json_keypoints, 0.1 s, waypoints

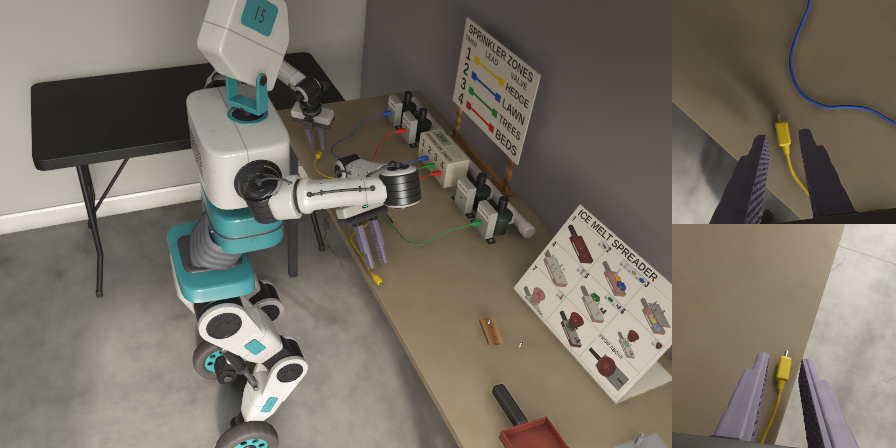R 339 -258 881, 12 -58 -81, -98 -21 0, 30. L 376 335 879, 23 26 -94, 75 -66 0, 30. Base. Camera -254 -1436 2070, 29 72 -63, 94 -34 4
{"right": {"points": [324.6, -188.5, 977.6, 363.6, -252.4, 880.5, 314.9, -262.7, 880.5]}, "left": {"points": [348.9, 304.0, 992.0, 395.1, 318.2, 879.3, 357.7, 351.1, 879.1]}, "base": [0.0, 0.0, 0.000]}

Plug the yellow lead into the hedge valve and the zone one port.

{"right": {"points": [325.4, -188.3, 975.5, 363.0, -253.4, 878.6, 314.1, -262.5, 878.5]}, "left": {"points": [349.1, 304.3, 989.9, 395.1, 319.0, 877.2, 357.6, 351.8, 877.2]}, "base": [-0.3, 0.0, 0.000]}
